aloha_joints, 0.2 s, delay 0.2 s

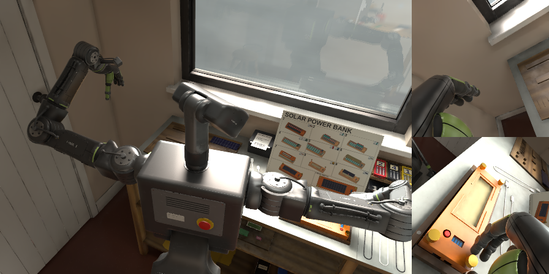R joints 85 94 -110 73 136 -77 -114, 289 -550 49, 2 1 -100, 19 98 1, 19, tips 15 30 124, 24 65 125, 6 64 125, -10 40 66, -21 38 59. L joints 110 83 -67 102 89 -97 18, 401 444 395, 0 0 -100, -100 0 0, 96, tips 15 12 123, 21 -106 124, 4 -106 125, -13 -107 122, -28 -104 102. Torso joints 389. Base. Camera -556 -154 1006, 77 17 -62, 24 -97 3
[1.919, 1.449, -1.165, 1.773, 1.558, -1.687, 0.317, 1.00, 0.015, 0.012, 0.123, 0.021, -0.106, 0.124, 0.004, -0.106, 0.125, -0.013, -0.107, 0.122, -0.028, -0.104, 0.102, 1.489, 1.633, -1.928, 1.278, 2.378, -1.345, -1.987, 0.20, 0.015, 0.030, 0.124, 0.024, 0.065, 0.125, 0.006, 0.064, 0.125, -0.010, 0.040, 0.066, -0.021, 0.038, 0.059, 0.389, 0.000, 0.000, 0.000]

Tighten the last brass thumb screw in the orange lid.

[1.920, 1.449, -1.164, 1.774, 1.559, -1.688, 0.318, 1.00, 0.015, 0.012, 0.123, 0.021, -0.106, 0.124, 0.004, -0.106, 0.125, -0.013, -0.107, 0.122, -0.028, -0.104, 0.102, 1.454, 1.432, -1.890, 1.145, 2.192, -1.658, -2.424, 0.20, 0.015, 0.030, 0.124, 0.024, 0.065, 0.125, 0.006, 0.063, 0.125, -0.010, 0.040, 0.066, -0.021, 0.038, 0.059, 0.389, 0.000, 0.000, 0.000]
